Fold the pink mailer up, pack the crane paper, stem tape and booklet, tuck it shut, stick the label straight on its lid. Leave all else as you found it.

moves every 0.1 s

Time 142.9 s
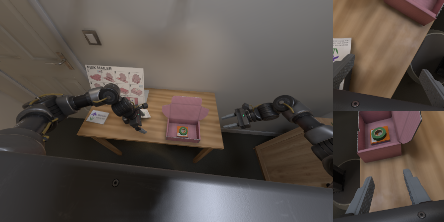C556 R589658337425566505507501600050e641593275 L464662336530595507519502402110e385590313 E506557

L429495504500505506500
L430497507499506506500
L429501512499506506500
L430502517500506506500
L432504520500506507500
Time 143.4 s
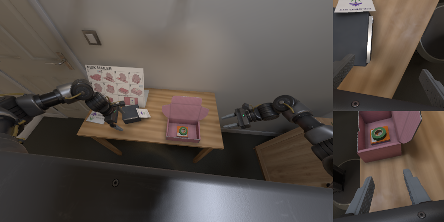C556 R589658337425566505507501600050e640592275 L430660340522597504509502400110e367579302 E506557

L432505522500507508500
L432507524500508509500
L433509525500508509500
L434513526500509510500
L436517527500509510500e507497510
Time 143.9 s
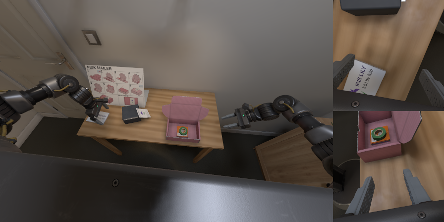C556 R589658337425566505507501600050e640593275 L397664352509600502496502400110e364574301 E506557

L438524528500510511500e514501517
L443528528500509510500
L455527524500508509500
L467521519501506508500
L483512511501504505500
